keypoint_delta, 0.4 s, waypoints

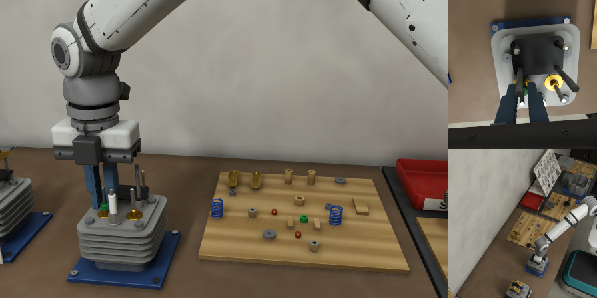R -177 335 583, 0 100 0, 99 0 -12, 13. Base. Camera 450, 0 40 92, 100 0 0

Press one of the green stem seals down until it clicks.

R500496501493499500506499499 B500500500
